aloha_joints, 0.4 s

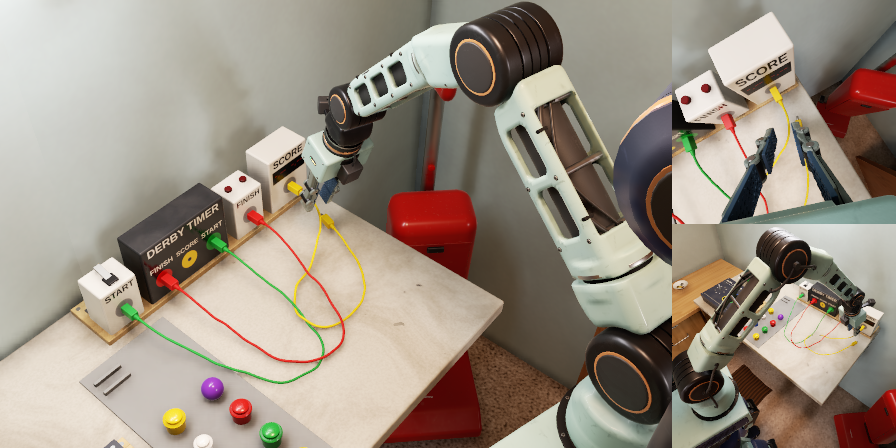R joints -2 44 -2 91 6 23 -5, 679 19 93, 37 3 -93, 3 -100 -2, 28. Torso joints 420. Base. Camera -201 558 1035, 60 -39 -70, -55 -84 0
[-0.041, 0.774, -0.029, 1.592, 0.103, 0.398, -0.090, 0.20, 0.420, 0.000, 0.000, 0.000]

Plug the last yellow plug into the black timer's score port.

[0.044, 0.799, -0.022, 1.585, 0.113, 0.381, -0.124, 0.20, 0.420, 0.000, 0.000, 0.000]
